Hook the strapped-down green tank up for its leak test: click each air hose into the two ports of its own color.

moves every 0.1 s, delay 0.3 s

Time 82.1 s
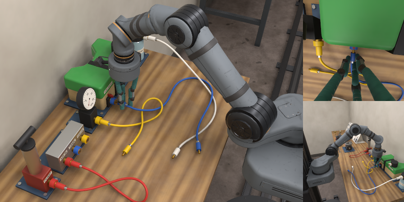C546 R480737480498600499458500591020e523637449

R484499508502500503500
R481500510
R484499509
R485499508
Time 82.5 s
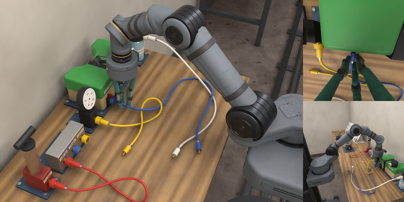C546 R478737481499600498458501591020e521638451

R490499505502499503500
R496499502
R500499500501500502500
R502499499500500500500
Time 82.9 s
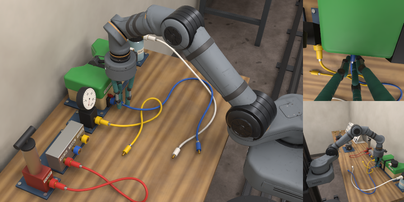C546 R478737481499600498458501591020e521639451

R503499499
hold
hold
R503499498500500500516
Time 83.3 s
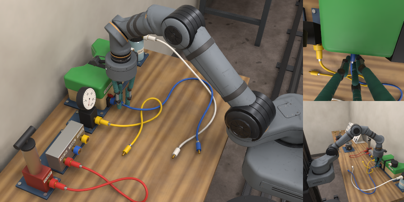C546 R478737481498600499458500591020e522637450

hold
hold
hold
hold
hold
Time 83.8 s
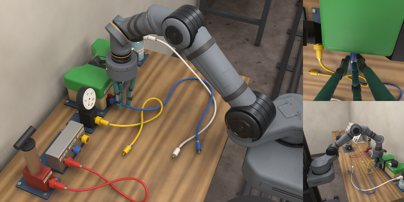C546 R479737481498600499458500591029e523637450

R502495498500499500500
R503486497500497501500
R506481494500494504500
R510483491502489507500
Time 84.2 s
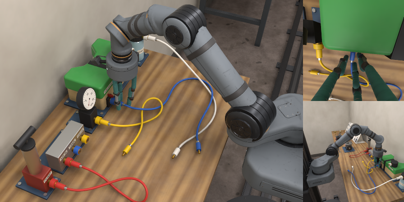C546 R479737481498600499458500591035e523637449

R514488489503486509500
R515492487503484509500
R516494487504484508500
R516496486504484507500
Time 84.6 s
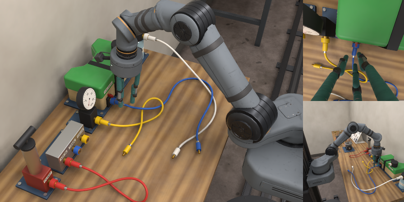C546 R482730478490600501447494585036e532629443

R517498484505484506500
R518499484505484505500
R518500484505484504500e520494483
R519501484505483503500
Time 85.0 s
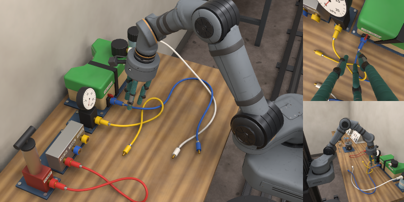C546 R489728472477597503430482569036e543622435

R520501483505482501500
R520501483505482500500
R519501484506483499500
R520501483506483498500
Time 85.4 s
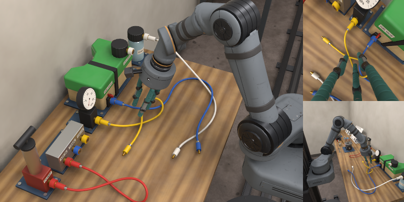C546 R497728465470595504417472547036e552619428

R520501482505483498500
R520501483505483499500
R520501484505483499500
R520501483505482499500
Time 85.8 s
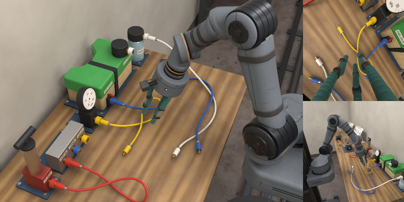C546 R506728457470595504407470521036e558617422

R520502483505482498500
R520502483505483498500
R520501483505483499500
R520501483505483499500
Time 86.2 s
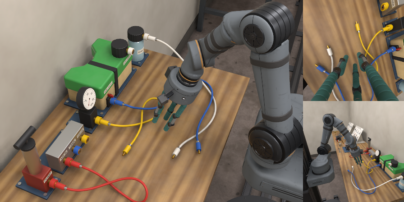C546 R515728450469595504405470494036e565615416

R519501484505484499500
R515502487504486499500
R511501491503490499500
hold
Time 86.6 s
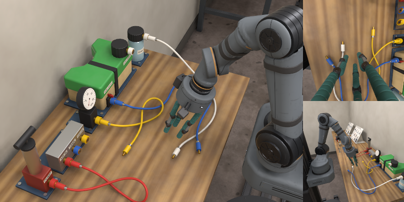C546 R524729442470595504410472467036e573614410

R501501499
hold
hold
hold
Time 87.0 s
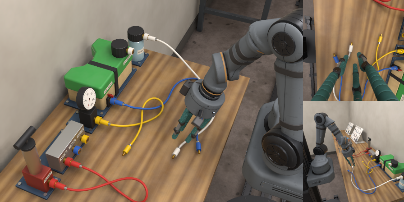C546 R527729439470595504414474456036e575613408

R495507497499500493500e487504506
R491515494498500486500e471507511
R490520494498500483500
R492522496498500483500
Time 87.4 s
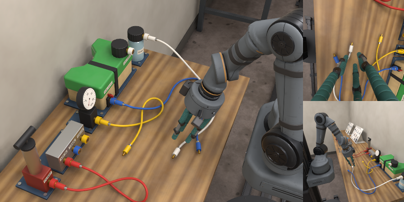C546 R527729439471596503414476456036e573614409

R496522497499500487500
R499520499499501493500
R500515499500501497500
R500510500500500500500
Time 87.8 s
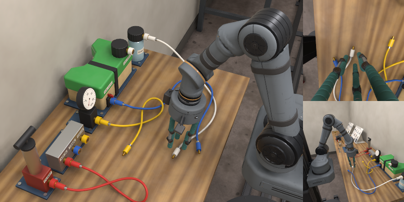C546 R523738437496600500410497456036e555619415

R500505500
R501504500500500500476
hold
hold
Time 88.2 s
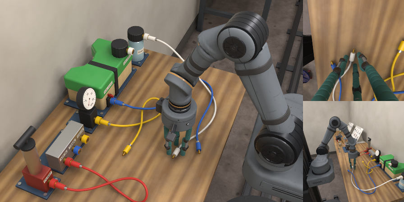C546 R523744436500600500410500456036e551621417

hold
hold
hold
hold
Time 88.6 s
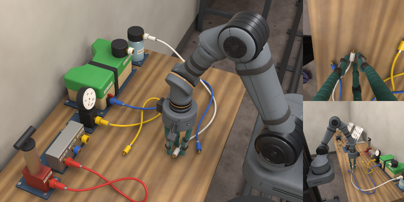C546 R523744436500600500410500456025e551621417

hold
hold
hold
R501492500500502501500
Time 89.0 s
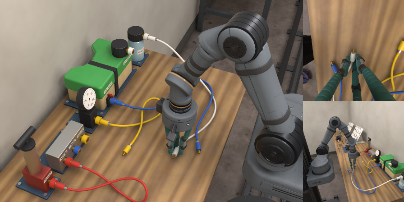C546 R523744436500600500410500456021e551621417

R500480501501505503500
R499472504503509507500
R499471507503512509500
R497474514503514510500
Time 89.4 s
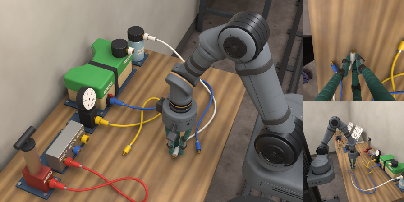C546 R523741436499600500409499458020e555619415

R496478520502515509500
R495481525501515509500
R495484527501515509500
R495486530500516509500
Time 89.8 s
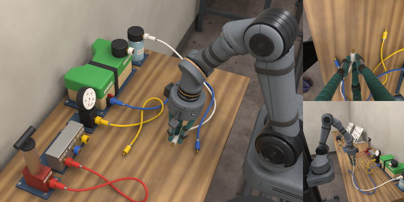C546 R522729441485599506404487476020e566614410

R495488532500516509500
R494490533498516507500
R495490535497517506500
R495490535496517505500
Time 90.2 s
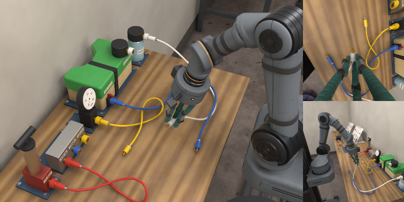C546 R520722453474596511403474499020e569613412

R495491536496517504500
R495491535496516502500
R495491535495517502500
R495491536495517501500
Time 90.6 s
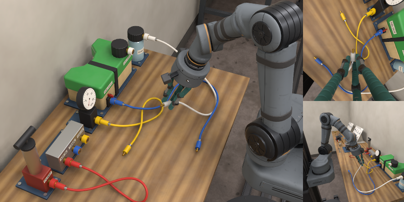C546 R518718468469594514409467525020e566614419

R495491535495517499500
R495491534495517497500
R494491533496517496500
R493492532497517495500
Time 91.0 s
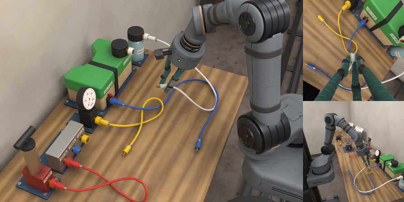C546 R516714484472595514419469550020e560615429

R491493530498516493500
R489494528498515492500
R486495526499516492500
R482497522499516492500
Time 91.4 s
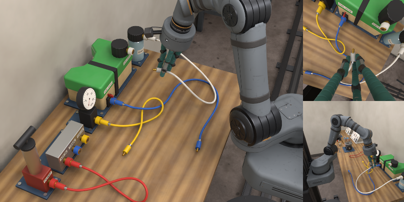C546 R513710498483598514433478571020e552618441

R479498518500514492500
R480499513500510494500
R483500508500506496500
R491500504501503499500
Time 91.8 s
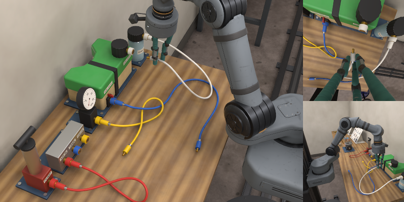C546 R506708509499599513449488585020e540625454

R497500501
hold
hold
hold
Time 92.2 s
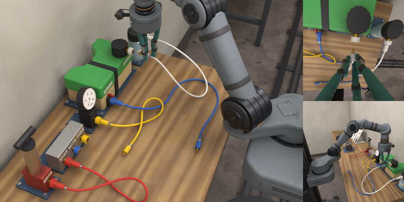C546 R500708512506599514456490589020e535628458

R496501502499503500500e496507503
R492501503499506501500
R490501504
R492500504
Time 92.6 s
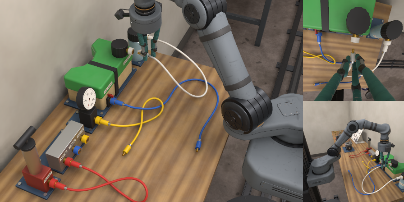C546 R500708512505599514457490590020e534629458

R493500503
R494500503
R492500503
R490499503501500501500
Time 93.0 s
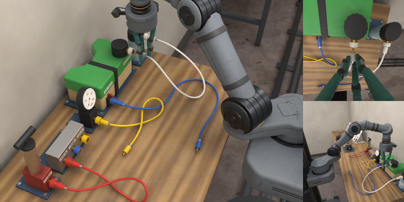C546 R496708514505599513461490592020e532631461

R488499503
R486499503501499502500
R483499504502498503500
R480499505
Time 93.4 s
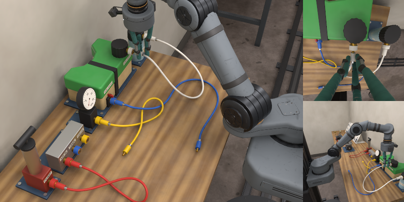C546 R495709515506599513462491592020e530633463

R480499505
R484499503
R490499502501499504500
R496499501501499503500
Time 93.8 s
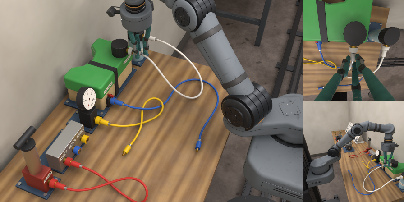C546 R493709515507599513462491592020e528634464

R500499500501500501500
R502499499
R503499499500500500500
hold
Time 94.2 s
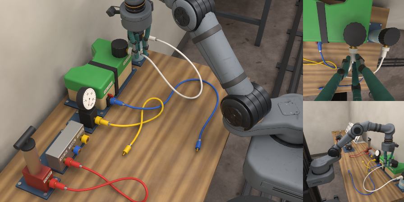C546 R493709515506599513461490592020e529633463

hold
R503499499499500500516
hold
hold
hold
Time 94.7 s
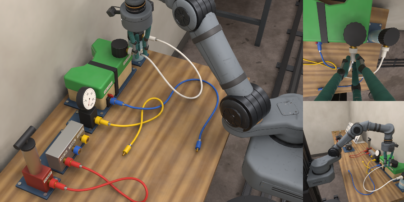C546 R493709515505599513462490592020e530633462

hold
hold
R501495499500499500500
R502485498500498502500
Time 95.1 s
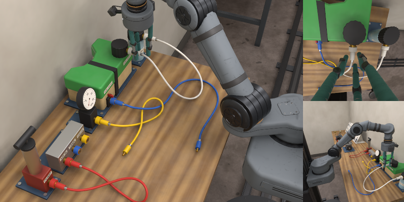C546 R494708515505599513462490592036e530633462

R503480494499494504500
R503481488498489507500
R503486482498486509500
R502491477498485510500
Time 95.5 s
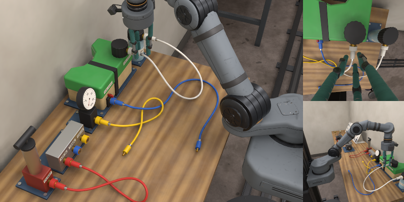C546 R494704514503599513459490591036e533629461

R502494475499485510500
R502497474500485509500
R501500473500485509500
R500502472501485508500
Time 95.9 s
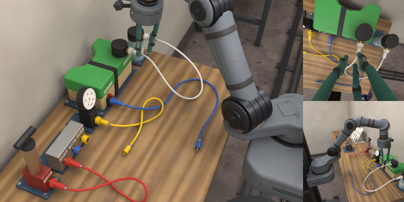C546 R495699506487599509443485581036e543622451

R500505471502484507500
R500507470503483505500
R499509471504483504500
R498511471505483502500
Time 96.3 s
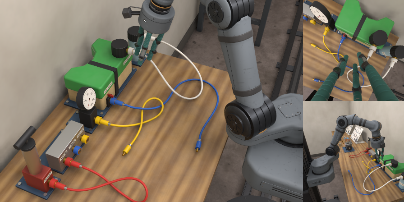C546 R496699494472596506428475565036e550618440

R497513471505484500500
R497515472505484499500
R497516473506483499500
R497516474506483499500
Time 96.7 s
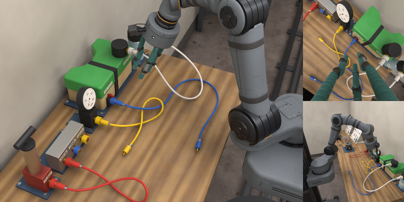C546 R495704481466594504416467543036e554616432

R496517473506483499500
R496518474506483499500
R496518474506484500500
R496517474506484500500
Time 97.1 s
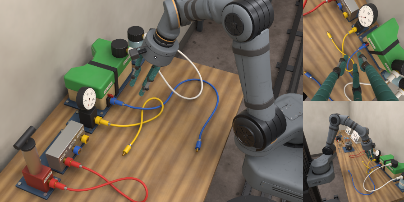C546 R494711469466594504408466517036e554616426

R496517474506483499500e498506489
R495518474506483499500
R496518474506484499500
R496518475506484499500
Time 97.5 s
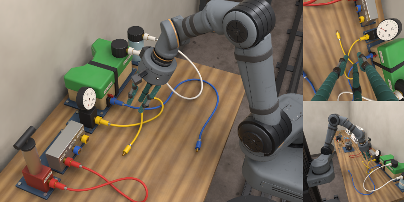C546 R492718458466594504406466490036e554617421

R496516477506485500500
R497512481505487500500
R498507488503492500500
R499504495
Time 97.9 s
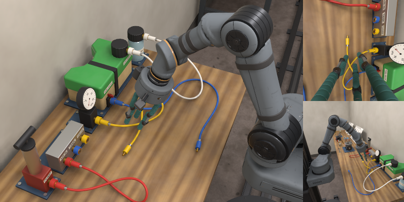C546 R490727447466594505412470464036e552619417

hold
hold
hold
hold
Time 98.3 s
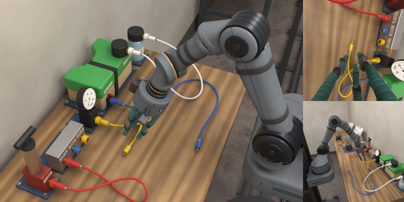C546 R489730442465594505416471454036e552620416

R495504497499500494500
R490509494498499488500
R488514494498500485500
R490515494498500484500
R494516495498500484500
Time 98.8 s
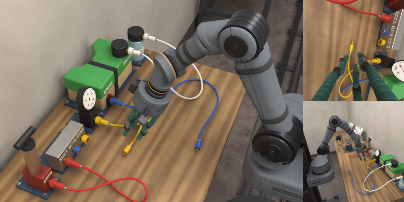C546 R488730441471596504414476454036e546621417

R495518497498500485500
R497519498499500491500
R499516499
R501511499
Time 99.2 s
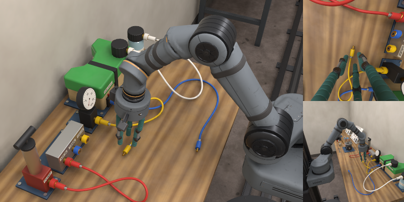C546 R484737439495600501411496455036e530629421

R500507500
R500504500
R500503500
hold
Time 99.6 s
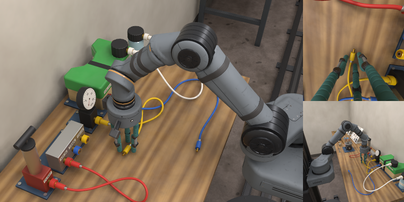C546 R484744439500600500411500455036e526632422

R500503500500500500490
R500503500500500500490
R500503500500500500490
R500503500500500500490
R500502500500500500486
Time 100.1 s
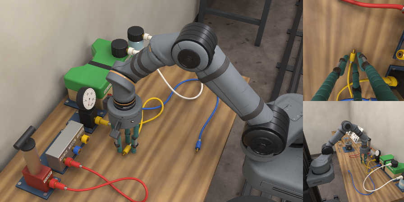C546 R484744439500600500411500455035e526632422

hold
R500502500
hold
hold
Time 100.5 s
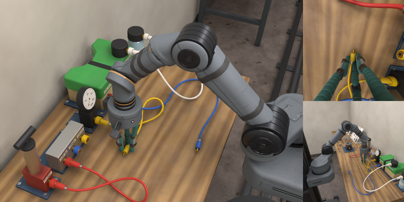C546 R483744439500600500411500455022e526632422

hold
hold
hold
R500493500500503501500
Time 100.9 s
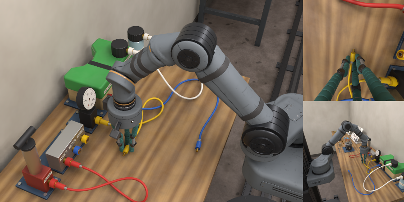C546 R484744439500600500411500455021e526632422

R499485500500506502500
R499483500500511503500
R500487500499516504500
R499490500499518504500
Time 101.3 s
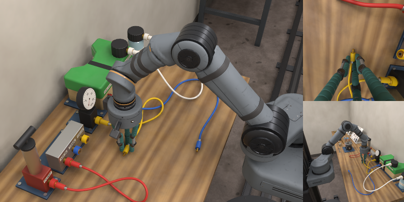C546 R483742439499600500410499457020e528630422

R498490499499518504500
R497490499499518504490
R497490498499518503500
R496491498499518502500
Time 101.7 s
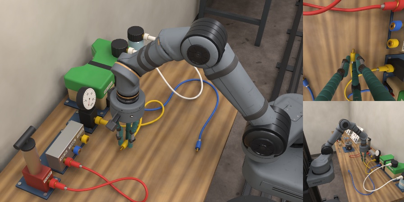C546 R483736439493600500402493480020e533627420

R495492498499518502500
R494493497498518502500
R493495496498518501500
R491498496498518501500
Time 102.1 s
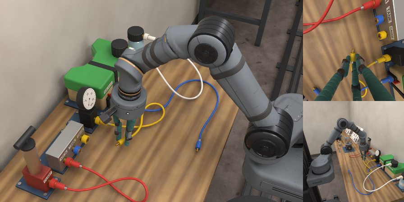C546 R481732438489599501401489508020e536626418

R490500496497518500500
R491501495497518500500
R491502496496518500500
R491503495495518500500
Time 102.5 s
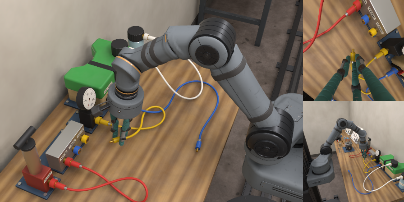C546 R478730436487599501407488535020e534627418

R491503496494518500500
R492503497494517499500
R492504497492517499500
R492505497492516498500
